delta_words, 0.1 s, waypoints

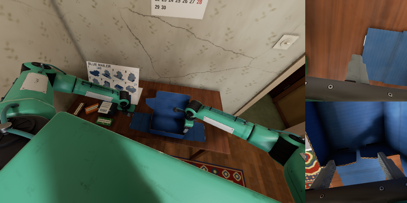R 225 746 334, 1 100 0, 19 0 98, 85. L -171 773 425, 1 100 1, 98 0 -19, 0. Base. Head 22 55. Camera 831, 1 82 58, 100 -1 0

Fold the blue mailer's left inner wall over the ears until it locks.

R left 1 down 13 near 4 tipaway 0 open 2 L right 3 down 34 away 1 tipaway 0 B500500500 E499500
